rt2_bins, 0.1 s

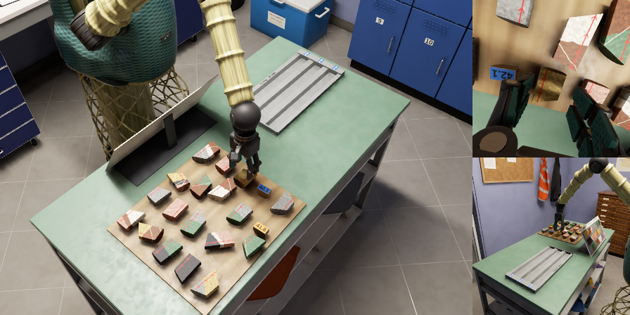R 758 -318 89, -1 0 -100, -99 14 0, 61. Base. Camera 1223 -1081 1210, -35 54 -77, 84 54 0

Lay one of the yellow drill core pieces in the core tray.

0 129 127 121 128 128 128 117 128 128 128
